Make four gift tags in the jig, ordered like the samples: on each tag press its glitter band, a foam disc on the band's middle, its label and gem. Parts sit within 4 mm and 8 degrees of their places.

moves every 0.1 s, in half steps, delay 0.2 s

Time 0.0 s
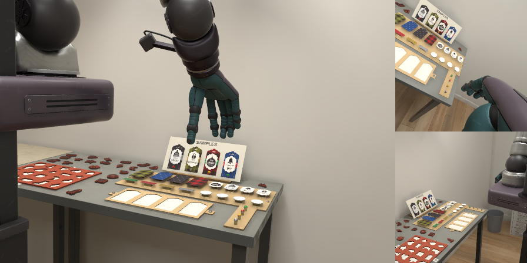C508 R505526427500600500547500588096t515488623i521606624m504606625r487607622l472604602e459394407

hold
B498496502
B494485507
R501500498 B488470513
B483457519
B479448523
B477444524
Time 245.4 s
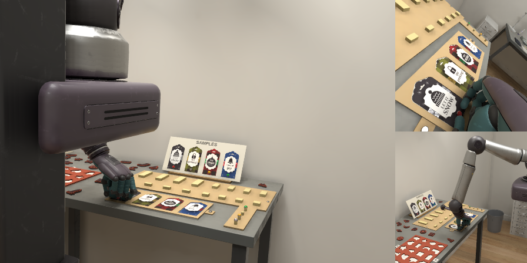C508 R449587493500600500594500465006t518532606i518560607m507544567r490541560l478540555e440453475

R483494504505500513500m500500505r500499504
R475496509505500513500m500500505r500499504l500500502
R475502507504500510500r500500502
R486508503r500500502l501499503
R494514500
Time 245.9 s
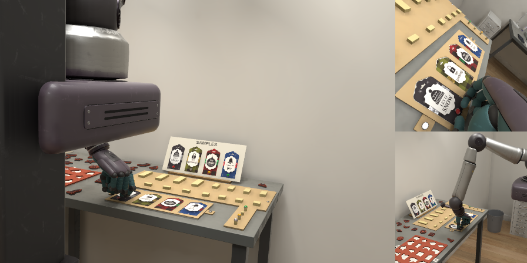C508 R446584494495600502593506465007t518532606i518562608m507544572r490540564l478540557e442450474

R499516497l500500501
Rl500500501
R498510499i499501502
Ri499502503
Ri499502504
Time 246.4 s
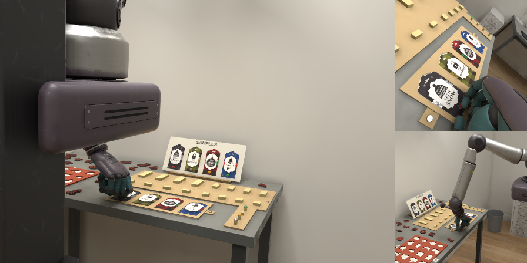C508 R445586495493600503593508464006t518532606i519561605m507544574r490540566l478540559e443451474

Ri499502505
hold
R498502499i499503505
R498492499i499503505
R509480493i499504505
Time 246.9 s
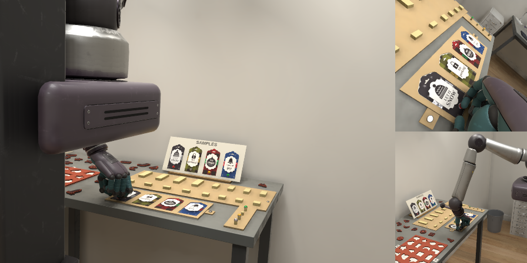C508 R445586495493600503593508464006t518532606i518561606m507544574r490540566l479539560e442451474

R530472484i499503504e513464490
R563468472
R595468459499500497500i500499498
R615474450i501498497
R628482446
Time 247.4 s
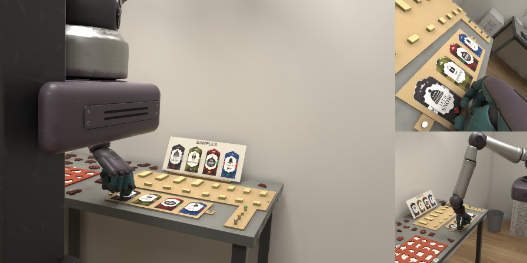C508 R448582494492600503593508465008t518532606i517564611m507544574r490540566l479539560e444447473

R631488443499500497500e549474492
R632492441499500497500e543482494
R632496441498500495500e541486495
R634498442e542494498
R634500442498500495500
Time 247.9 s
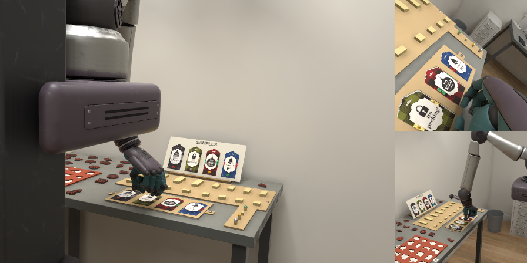C508 R472579484494600502593506465007t518531606i518562608m507544574r490540566l479539560e454440471

R634500442
R631502443500500496500
R631504443500500496500
R632508441e542524504
R634510442498500495500e543530507
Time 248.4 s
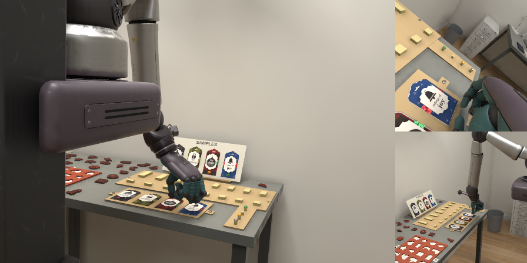C508 R498579473497600501593504465007t518531606i518562608m507544574r490540566l479539560e463439471

R621510448e538534507
R599510458e532532507
R569506470e522524505
Re512516503
hold
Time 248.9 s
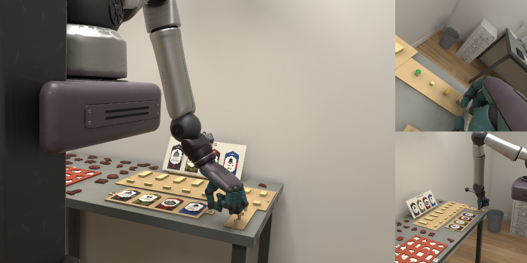C508 R523581463499600500594501465007t518531606i518562608m507544574r490540566l479539560e471445472

hold
R501500498
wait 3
R501508498
R502516501
R502518501
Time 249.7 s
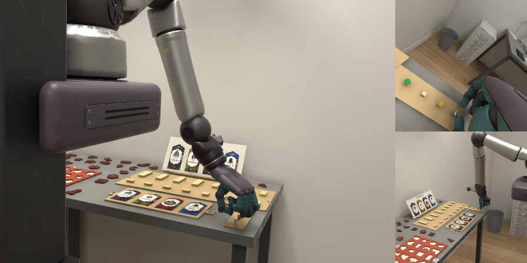C508 R527582461499600500594501465007t518531606i518562608m507544574r490540566l479539560e473447472

R502516501
R501510498
hold
hold
hold
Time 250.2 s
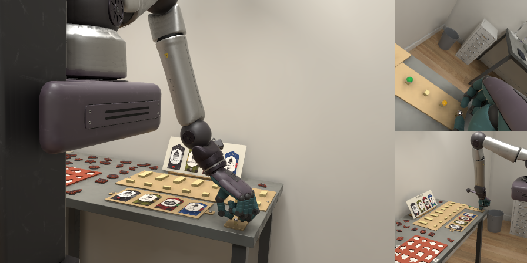C508 R528584461499600500594501465007t518531606i518562608m507544574r490540566l479539560e473449473

R501500498t500504500i501494499
hold
Ri500495500
Rt500502500i500495500
Rt500502500i500495500
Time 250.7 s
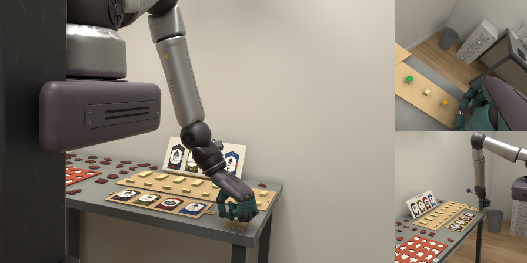C508 R528585461499600500594501465001t518535606i519557607m507544574r490540566l479539560e473450473

Rt500498500i500499500
Rt500500499i500498498m500500499r500500499l500500499
Rt500502498i501497497m500500497r500500497l501500497
hold
Rt500503499i501496498m500500497r500500497l501500497
Rm500500497r500500497l500500498
Rt500502500i500496499m500500497l500500498
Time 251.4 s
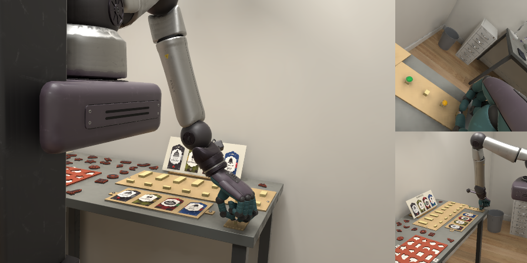C508 R528585461499600500594501465000t518535606i519556608m507544571r490540564l479539558e473450473

R498498499t500502499m500500497r500501498l500500498
Rm500500497r499501498l500501498
R499498497t501503499i501495498l500501498
R499496497m500501498r500501498l500501498
Rr500501498
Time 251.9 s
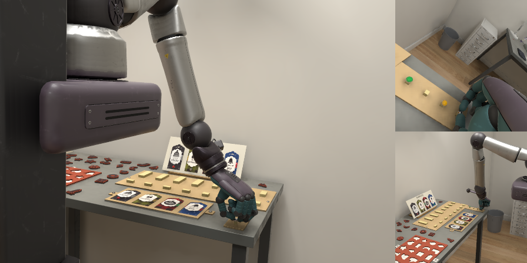C508 R528585461499600500594501465000t517535606i519556608m507544567r490541560l479540555e473450473

R498496499
R498494499r500501499
R498492499i501495497
R496488498t500502498i501497497
R483484504t499501499i500498498m500499501r500500501
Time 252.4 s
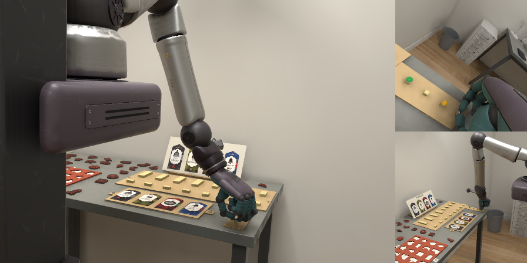C508 R528584461499600500594501465000t518535606i519555609m507545565r490542558l478541553e473449473

R462480513m500499502r500500502l500500501
R428478529t500502499l500500502
R396480542m500500502
R374486550e448470496
R364490553e442480498
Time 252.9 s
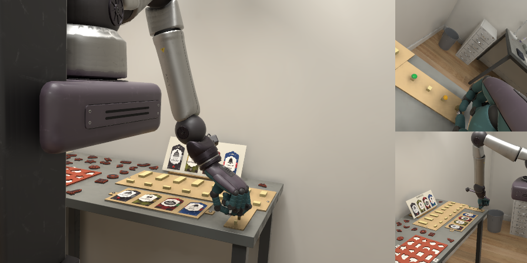C508 R523581463499600500594501465000t517534606i519555608m507544566r490542559l478541553e471445472

R363496555e441488502
R361500556
R361506556
R361510556
R363516555t500503499r500499501
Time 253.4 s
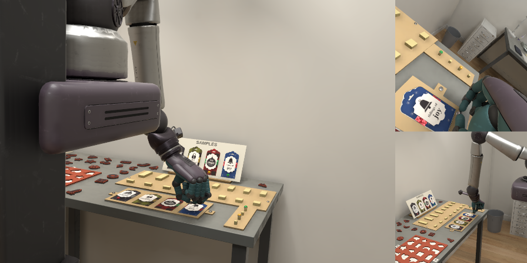C508 R497579474500600500594500465000t518534606i519555608m507544568r490542560l478541554e460441472

R369522552e446532510
R392524542e451534510
R423524529
R457516515
hold
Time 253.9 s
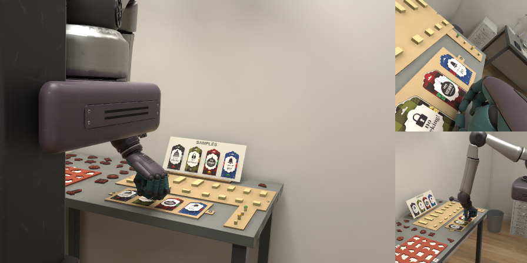C508 R471583485500600500594500465000t518535606i519555608m507544568r490541560l478541554e450445474

R494502500502500501500
hold
hold
hold
R503502499
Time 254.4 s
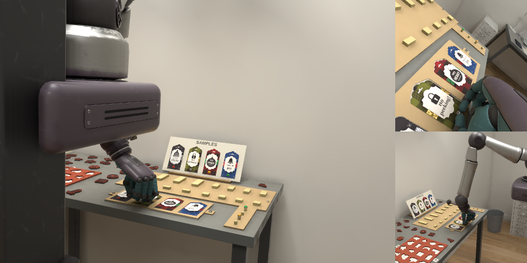C508 R465585487499600500593501465000t518535606i519555608m507544568r490541560l478541555e447448474

R505506498
R505510498498500499500
R503510497t500502499i500498500
R501508498t500501500i500499500
Rt500499500i500501500
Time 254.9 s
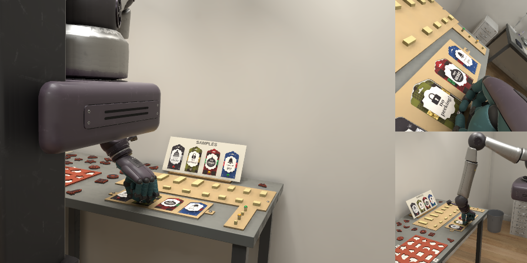C508 R466586487500600500594500465000t518535606i519555608m507544568r490541560l478541555e448449474

Rt500496501i500503499
Rt500495501i499505500
Rt500498500
Rt500499500
hold
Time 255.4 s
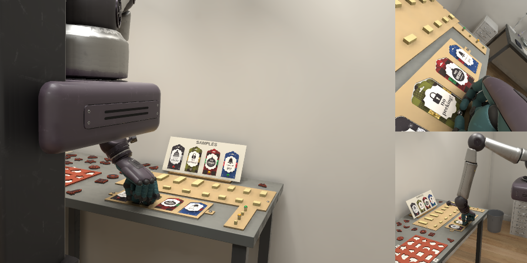C508 R466587487500600500594500465005t517532607i518559608m507544568r490541560l478541555e448450475

Ri500501500
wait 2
R503490497
R502482496502500501500
R498480499503500503500i500502500m500500501r500500501l500500501
R493486501503500508500m500500504r500500502l500500502
R484492508504500510500m500500505r500499504
R477498510505500515500l500500502
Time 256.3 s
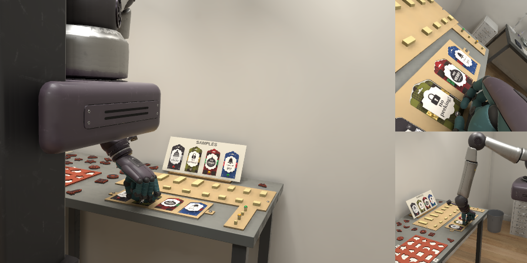C508 R466585487499600500594501465006t517531607i518561608m507544568r490541561l478541555e448448474

R479504509m499500503r500499503
R488508504503500508500l501498503
R496512500
R498514499l500499501
R498512499l500500501
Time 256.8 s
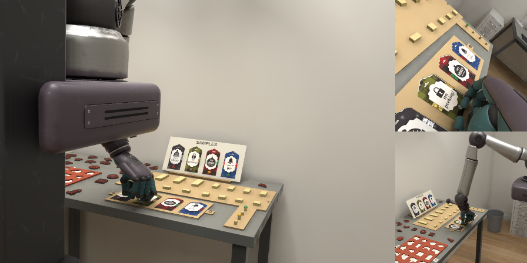C508 R462585489492600503593508465007t517531607i518562608m506544574r490540565l478540558e450446474

Ri499500502
R498510499i499501503
Ri499501504
hold
Ri499502505
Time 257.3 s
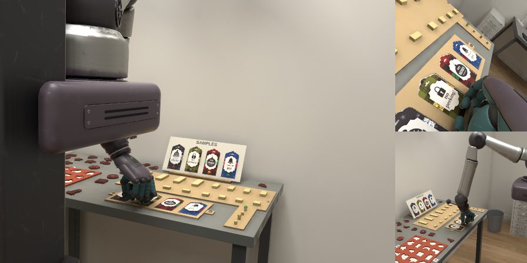C508 R462586489493600503593508465006t517531607i518561605m506544574r490540566l479539560e450447474

R496502500
R496490500i498503506
R509480495i498504505
R533470488500500500500i499503504
R568466476499500497500e527464487
R603466469i500499498e536464486
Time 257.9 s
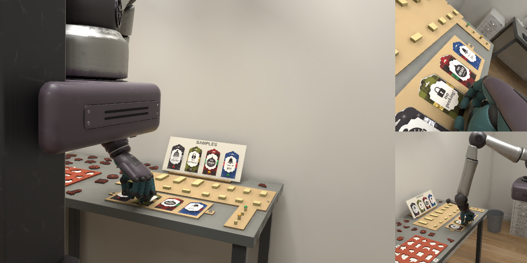C508 R462585489492600503593508465007t517531607i517563610m506544574r490540566l479539560e450446474

R629474460498500495500i501498497
R641482456i501498497
R646490454498500495500t500501500r500500501
R648496454
R648500454498500495500e560506496
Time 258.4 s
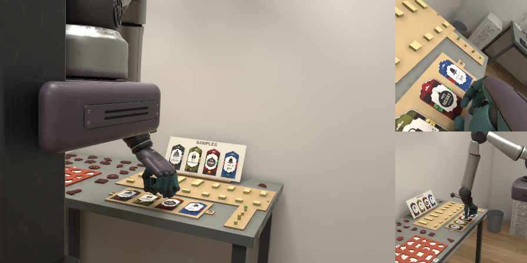C508 R481579484494600502593506465007t518531607i518563609m506544574r490540566l479539560e458440471

R648502454e557512497
R646506454498500495500e559522498
R646508454e562524497
R633512459498500495500e559528498
R611512465500500496500e548528498
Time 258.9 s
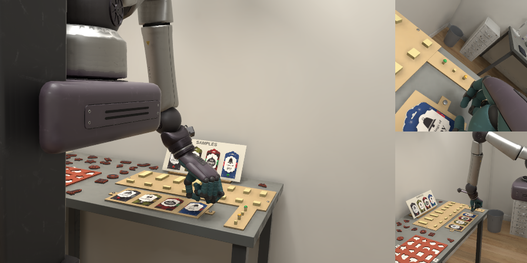C508 R510579475497600501594503465006t518532607i518562608m506544574r490540566l479539560e470441470

R576510477500500496500e532524500
R543506485e517514500
Re506510502
hold
hold
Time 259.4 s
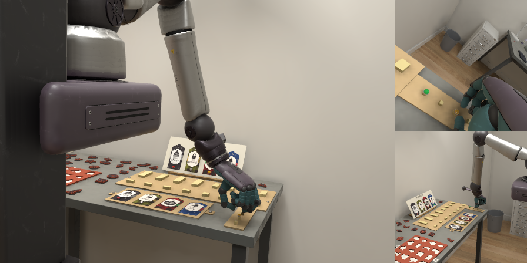C508 R530582469499600500594501465006t518532607i518562608m506544574r490540566l479539560e479445470

hold
R499506497501500498500
R499514497
R498518499
R498518499
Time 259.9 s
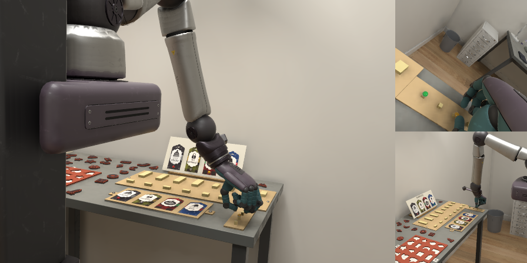C508 R531582469500600500594500465006t518532607i518562608m506544574r490540566l479539560e479446470

hold
R501506498
R501502498
hold
hold
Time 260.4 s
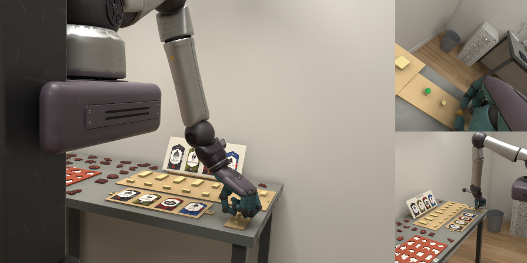C508 R531585469500600500594500465006t518532607i518562608m506544574r490540566l479539560e478449472

Rt500504500i500495500
hold
Ri501494500
Rt500502500i501494500
Rt500497499i501494499
Rt500499498i500498498r500500499l500500499
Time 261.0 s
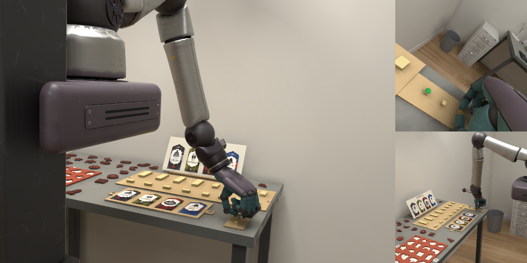C508 R531585469500600500594500465001t518535607i518558608m506544574r490540566l479539560e478449472

Rt500502498i500497497m500500497r500500497l500500497
Rl501500497
R498500499t501503499i501496498m500500497r500500497
Rm500500497r500500497l501501497
Rm500500497
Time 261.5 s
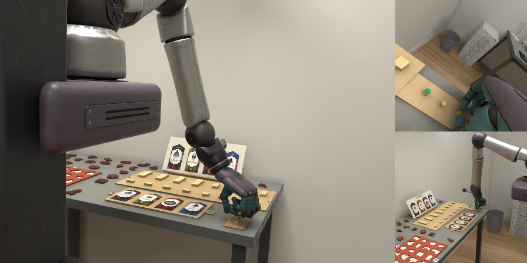C508 R531585469500600500594500465000t517535605i519556608m506544572r491540564l479539558e478449472

Rt500502499m500500497r500500497
Rm500500497l500500498
Rm500500497r499501498
R498498499l500501498
hold
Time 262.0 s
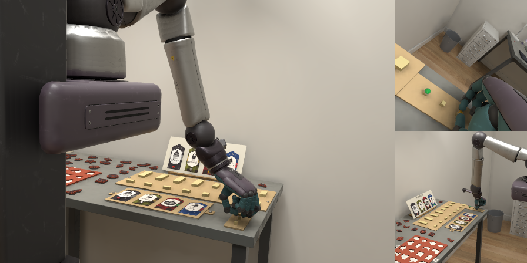C508 R531585469500600500594500465000t518535605i519556608m506544567r491540560l479540554e478449472

R498496499m500501499r500501499l500501499
hold
R498494499r500501499
R501494498t500503499r500501499
R502492496t500502500i500497499m500499501r500501500l500500501
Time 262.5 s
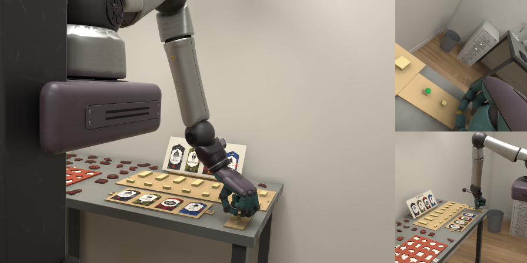C508 R531585469500600500594500465000t518535606i519555608m506545565r490541558l478541552e478449472

R502492496m500499502r500500501l500499501
R492486499r500500502l500499502
R477482504m500500502
R448478511
R415480517
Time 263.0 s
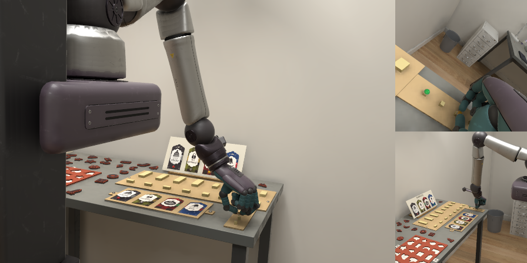C508 R530583469500600500594500465000t517535607i519555608m506544566r490542559l478540554e478448471

R388484526
R372492528
R367500530e430494508
R367506530
R368514528
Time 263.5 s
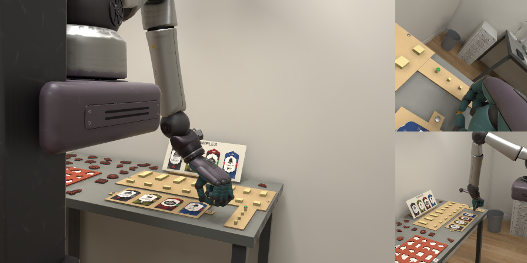C508 R512580474501600500594499465000t517535607i519555608m506544567r490542560l478540554e470443471

R369522529500500500500
R386526525
R413528518
R446522510
R472514504
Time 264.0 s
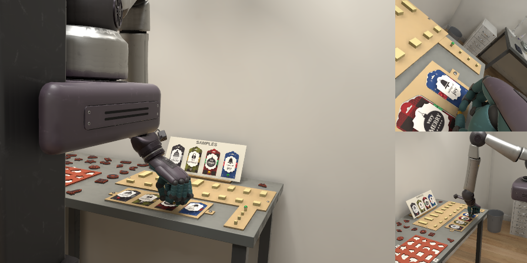C508 R487584480501600500594499465000t517535607i519555608m506544567r490542560l478540554e457445473

hold
hold
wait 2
R503502499
R503504499e499502502
R503506499499500502500e497506503
